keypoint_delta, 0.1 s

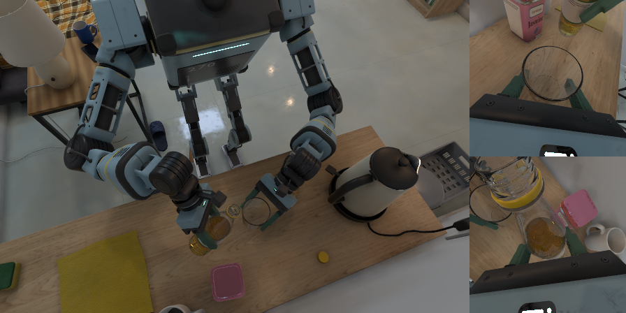R -35 662 123, 42 80 -43, -20 -38 -90, 60. L 73 748 187, -61 58 -54, -65 1 76, 75. Camera 792, 2 89 45, 100 -2 0

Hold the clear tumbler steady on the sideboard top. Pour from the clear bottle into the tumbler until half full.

R517505506471506481485503501 L500500500507500493494500508
